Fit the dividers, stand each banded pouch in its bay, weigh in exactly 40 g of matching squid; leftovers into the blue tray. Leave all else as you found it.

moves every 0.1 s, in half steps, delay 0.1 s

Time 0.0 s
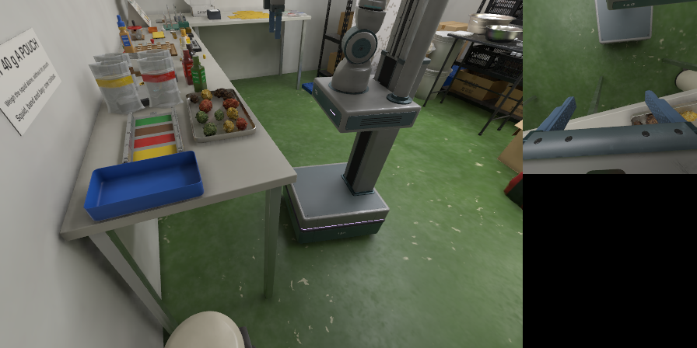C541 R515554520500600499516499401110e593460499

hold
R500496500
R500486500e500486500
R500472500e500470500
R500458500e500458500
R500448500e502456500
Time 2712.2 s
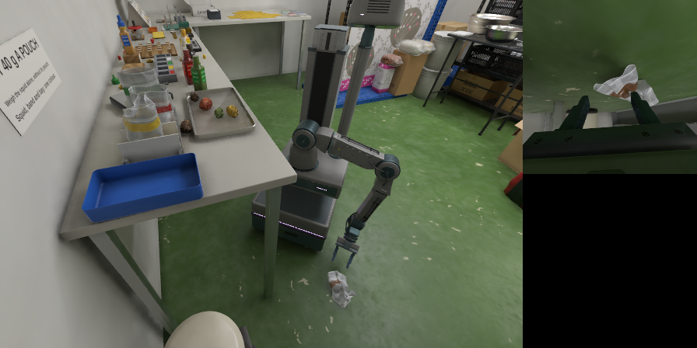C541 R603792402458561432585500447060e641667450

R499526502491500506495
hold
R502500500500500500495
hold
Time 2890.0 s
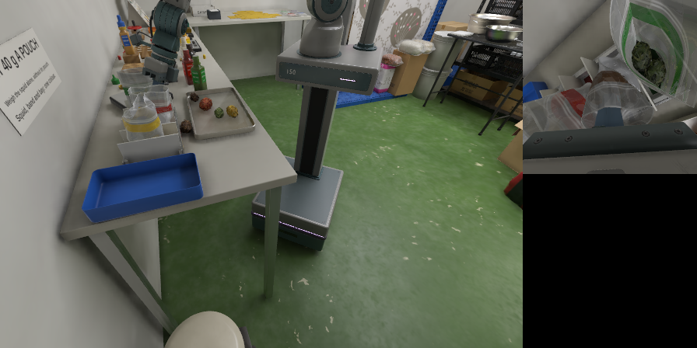C541 R422581418465590473508531595000e480463479

hold
hold
hold
hold
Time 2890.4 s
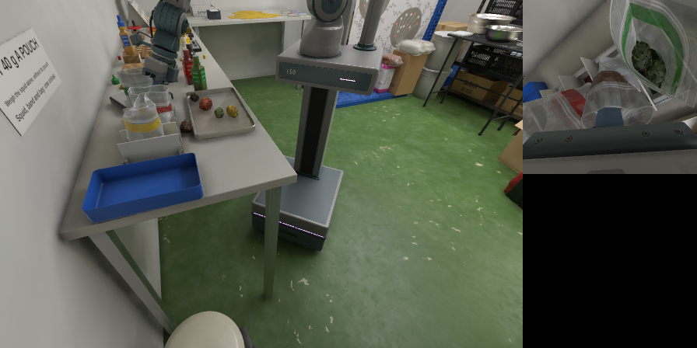C541 R422581418465590473508531595000e480463479

hold
hold
hold
hold
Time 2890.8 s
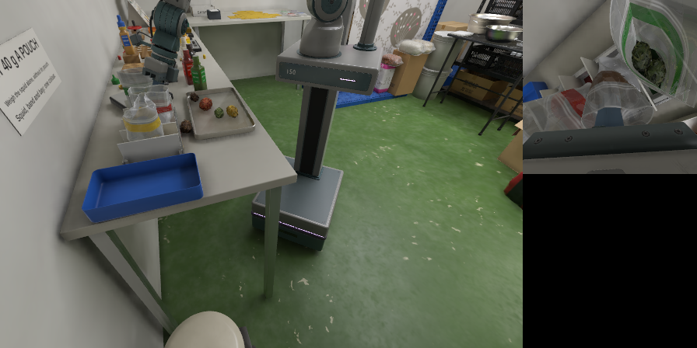C541 R422581418465590473508531595000e480463479

hold
hold
hold
hold
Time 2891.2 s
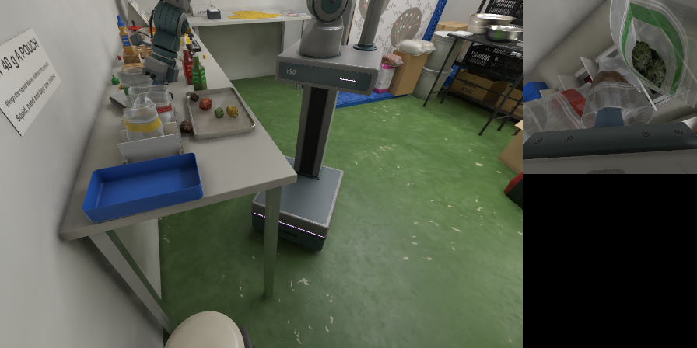C541 R422581418465590473508531595000e480463479

hold
hold
hold
hold
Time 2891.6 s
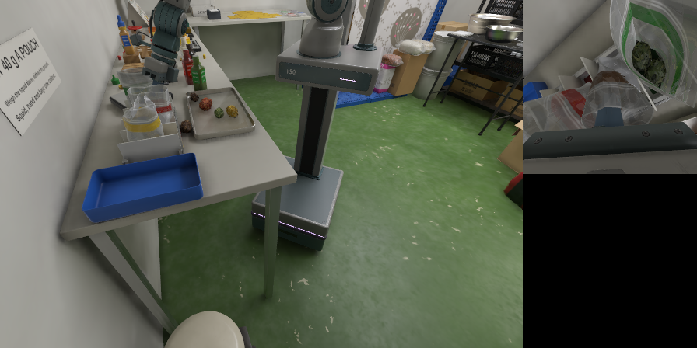C541 R422581418465590473508531595000e480463479

hold
hold
hold
hold
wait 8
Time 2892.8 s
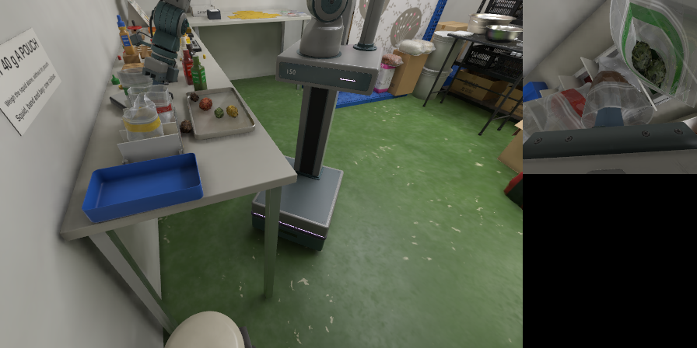C541 R422581418465590473508531595000e480463479

hold
hold
hold
hold
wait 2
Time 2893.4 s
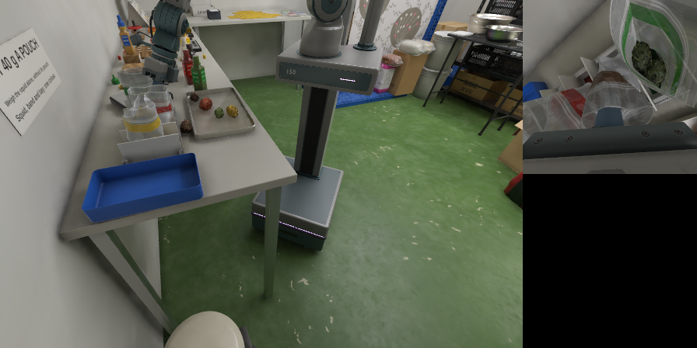C541 R422581418465590473508531595000e480463479

hold
hold
hold
hold
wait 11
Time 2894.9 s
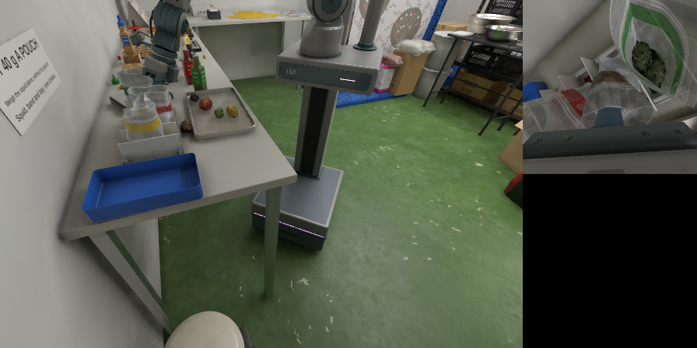C541 R422581418465590473508531595000e480463479

hold
hold
hold
hold
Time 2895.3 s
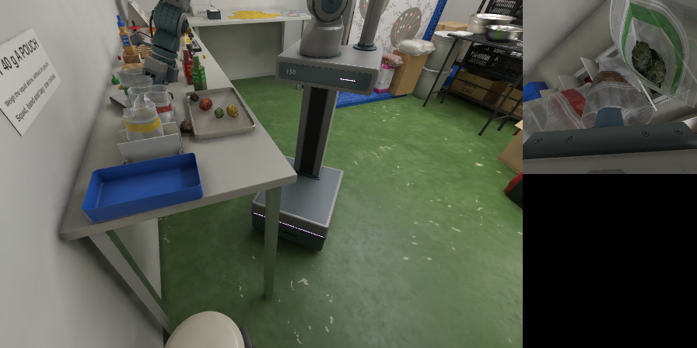C541 R422581418465590473508531595000e480463479

hold
hold
hold
hold
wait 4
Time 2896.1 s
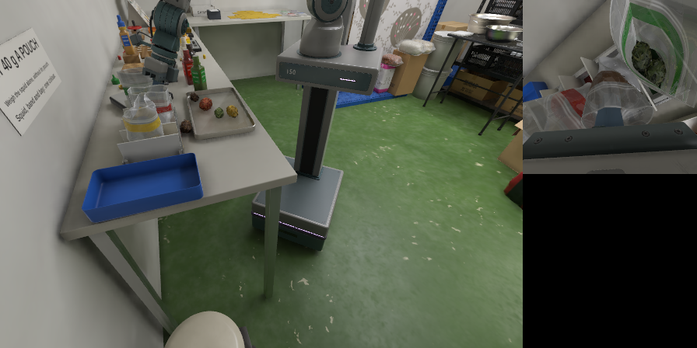C541 R422581418465590473508531595000e480463479

hold
hold
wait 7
R480496504504502501500
R460492509506506500500
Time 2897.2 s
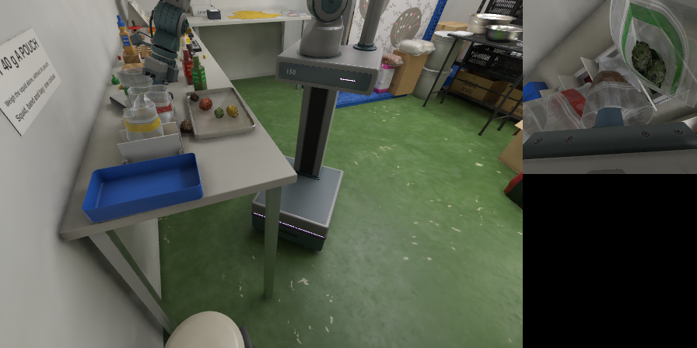C541 R422581418465590473508531595000e480463479

R464494508503518497500
R482496505496528493500
R494498500492534491500
R496498501493536489500
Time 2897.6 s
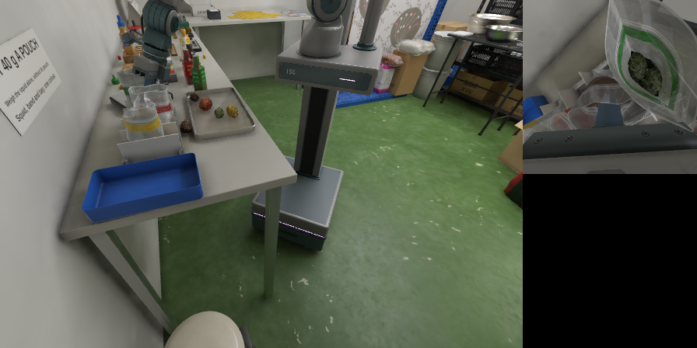C541 R416580419465591478519530594000e478466480

R496500501495536490500
R496498499495536490500
R496498499495536490500
R496500501493536489500
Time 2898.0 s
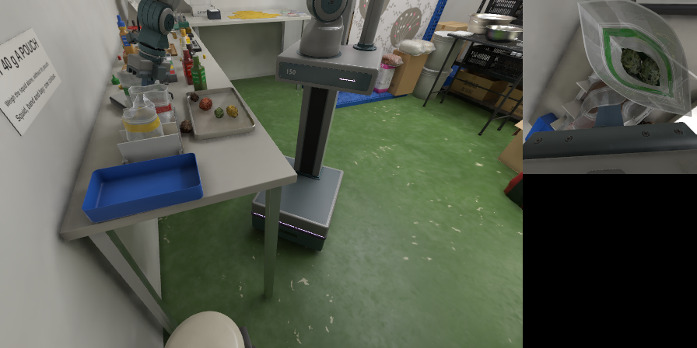C541 R415580419466593483544531584000e478466478

R496500501493536489500
R496500501493536489500e494510498
R496498499495536490500
R496500501495536488500
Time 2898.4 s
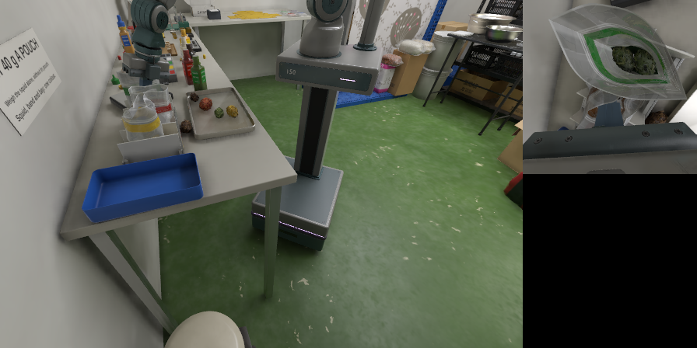C541 R414580419469594487566531569000e477467476

R496498499493536489500
R498500499493536489500
R496498499495536490500
R496500499495534490500
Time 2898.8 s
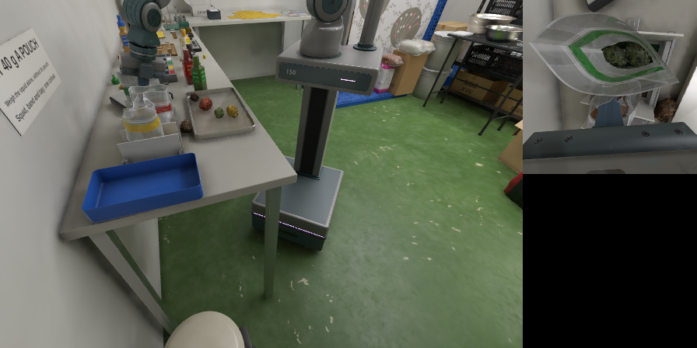C541 R413579419474596490583528548000e477469475

R498500499495522494500
R499500502499508498500
hold
hold
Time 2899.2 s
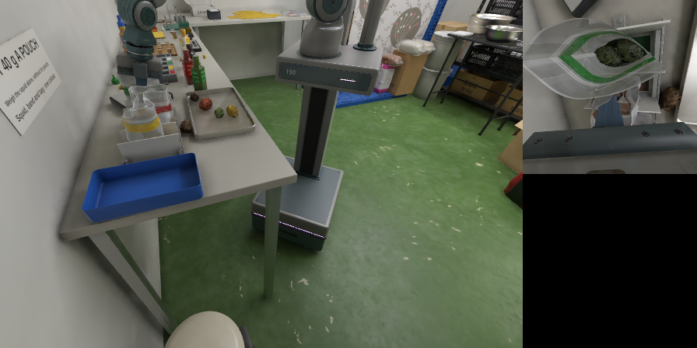C541 R413580419477597492591524533000e476470474

hold
hold
hold
hold
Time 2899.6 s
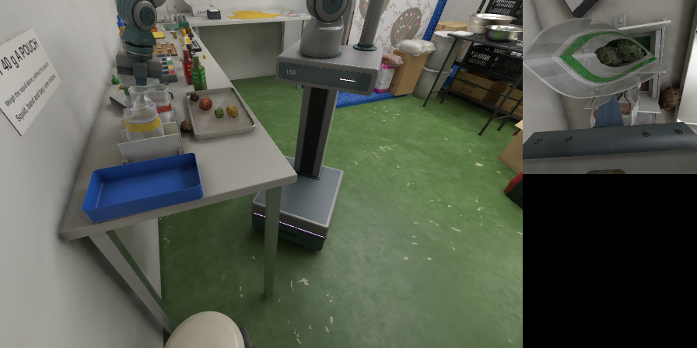C541 R413579419477597492591524533000e476470474

hold
hold
hold
hold
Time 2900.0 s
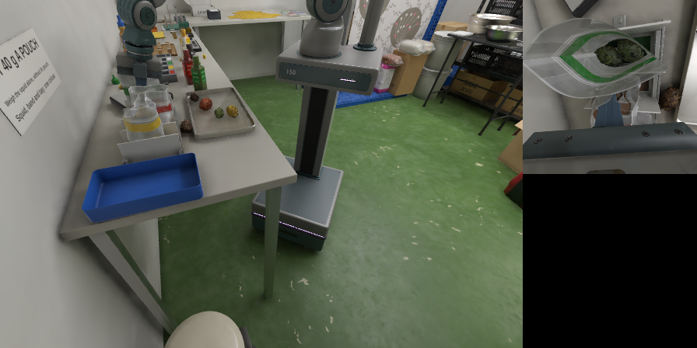C541 R413580419477597492591524533000e476470474

hold
hold
hold
hold
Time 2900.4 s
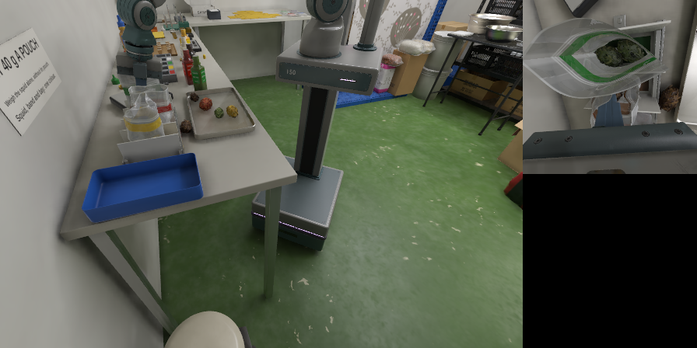C541 R413580419477597492591524533000e476470474

hold
hold
hold
hold
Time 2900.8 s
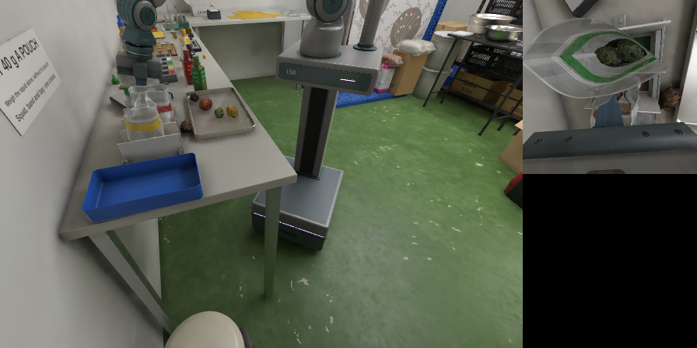C541 R413579419477597492591524533000e476470474

hold
hold
hold
hold
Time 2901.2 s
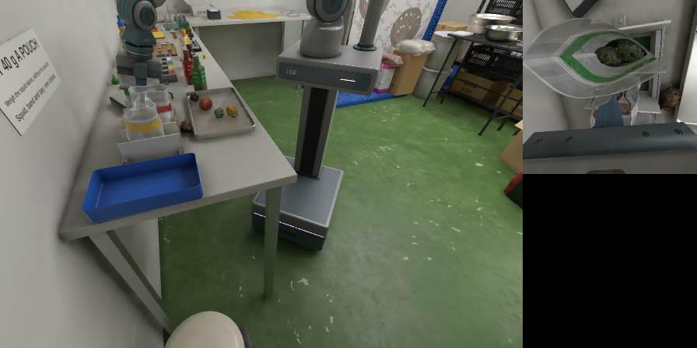C541 R413579419477597492591524533000e476470474

hold
hold
hold
hold
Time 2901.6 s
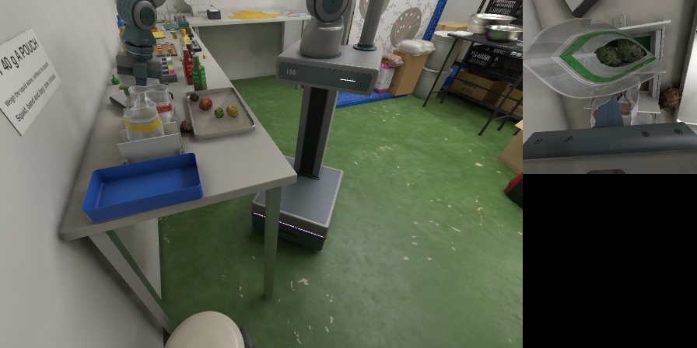C541 R413579419477597492591524533000e476470474

hold
hold
hold
hold
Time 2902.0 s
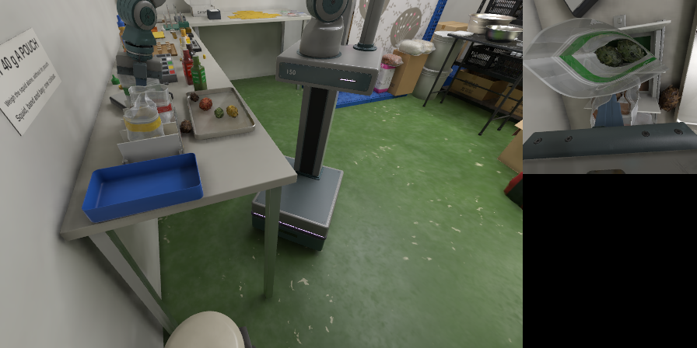C541 R413579419477597492591524533000e476470474

hold
hold
hold
hold
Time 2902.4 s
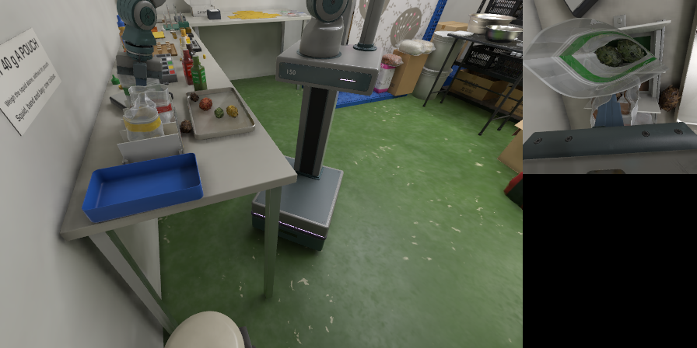C541 R413579419477597492591524533000e476470474

hold
hold
hold
hold
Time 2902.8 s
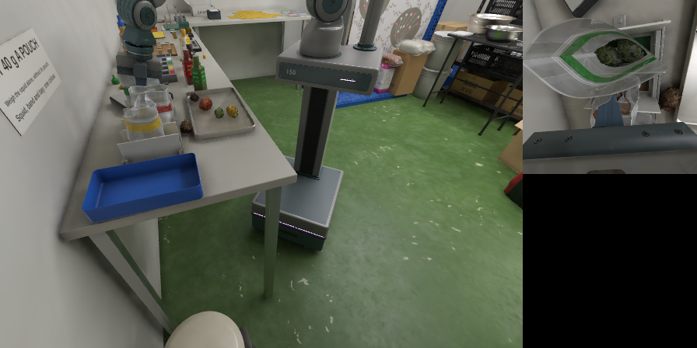C541 R413579419477597492591524533000e476470474

hold
hold
hold
hold
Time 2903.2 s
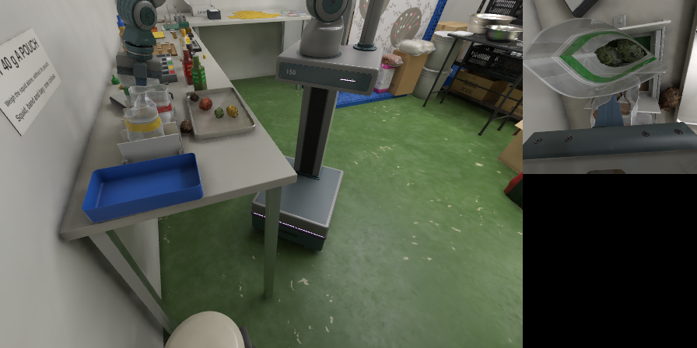C541 R413579419477597492591524533000e476470474

hold
hold
hold
hold
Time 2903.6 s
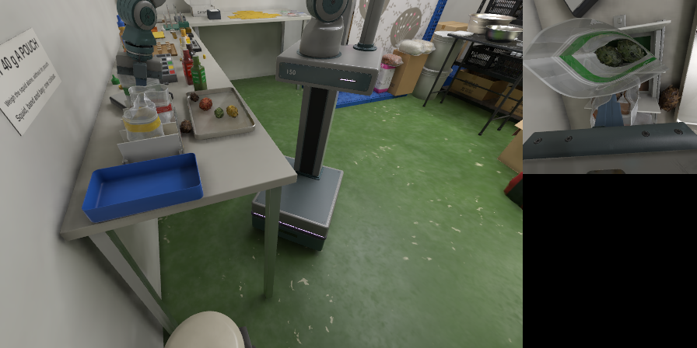C541 R413579419477597492591524533000e476470474

hold
hold
hold
hold
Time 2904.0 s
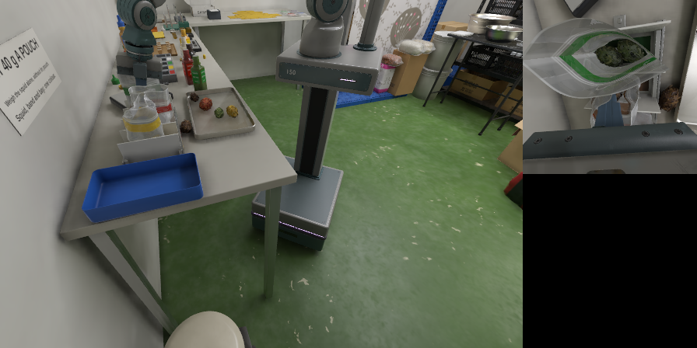C541 R413579419477597492591524533000e476470474

R504504499500500500522
R507508498500500500540
R509510498500500500540
R508510500500500500513
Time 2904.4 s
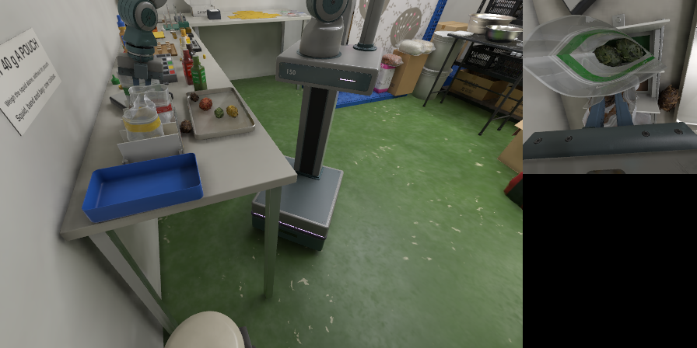C541 R414580419477597492591524533031e476470473

hold
hold
hold
hold
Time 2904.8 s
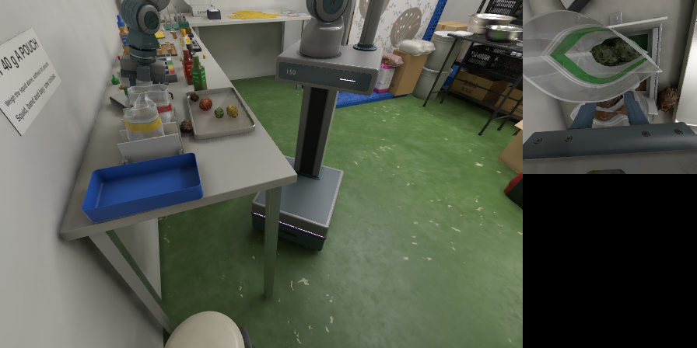C541 R415582419477597492591524533044e476470473

hold
hold
hold
hold
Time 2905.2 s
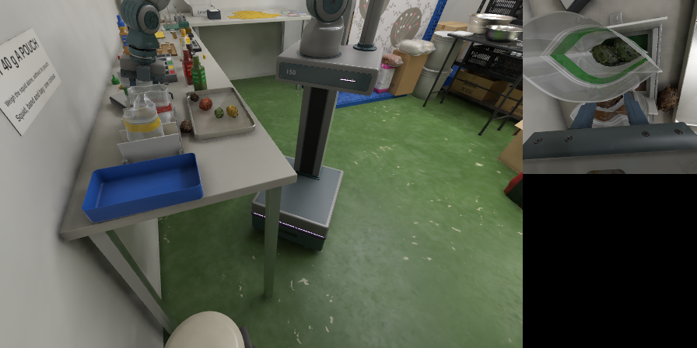C541 R415582419477597492591524533044e476470473

hold
hold
hold
hold
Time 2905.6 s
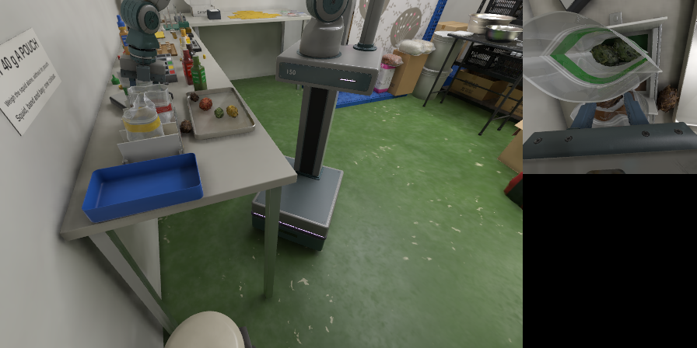C541 R415582419477597492591524533044e476470473

hold
hold
hold
hold
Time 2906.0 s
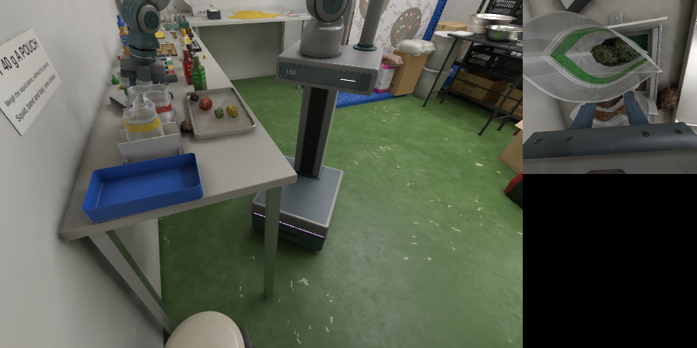C541 R415582419477597492591524533044e476470473

hold
hold
hold
hold
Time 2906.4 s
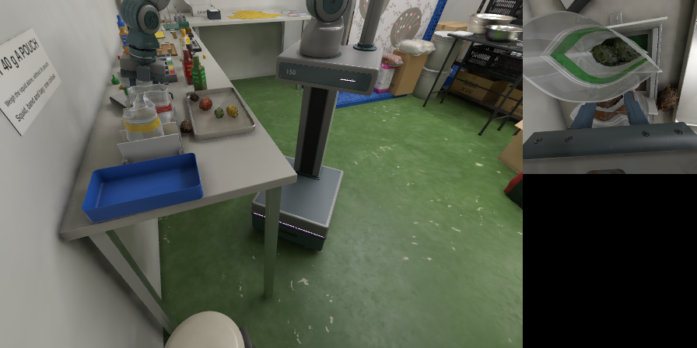C541 R415582419477597492591524533044e476470473

hold
hold
hold
hold
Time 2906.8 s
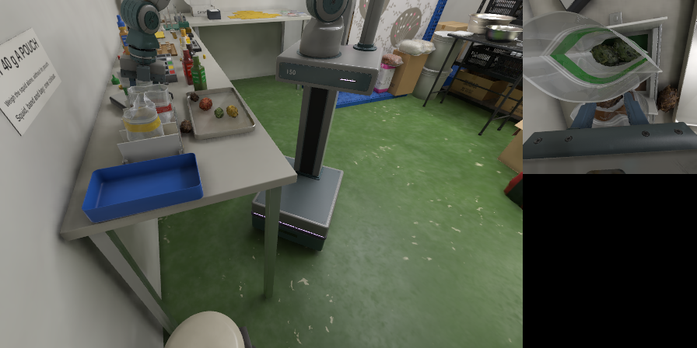C541 R415582419477597492591524533044e476470473

hold
hold
hold
hold
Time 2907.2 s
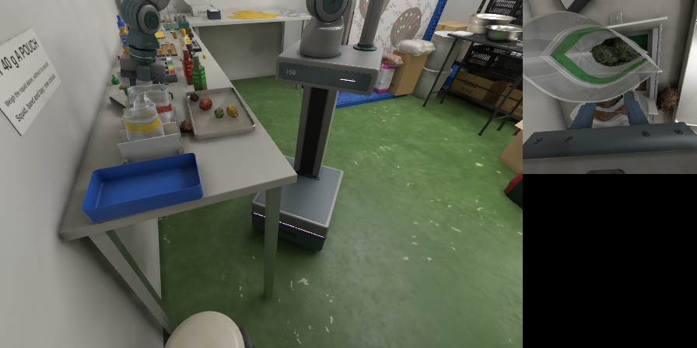C541 R415582419477597492591524533044e476470473

hold
hold
hold
hold
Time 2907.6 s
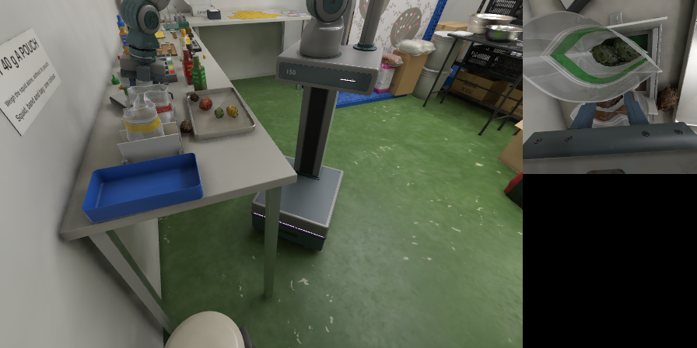C541 R415582419477597492591524533044e476470473

hold
hold
hold
hold
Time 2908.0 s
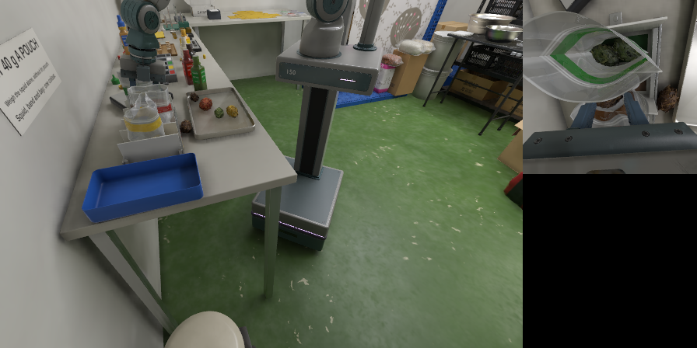C541 R415582419477597492591524533044e476470473

hold
hold
hold
hold
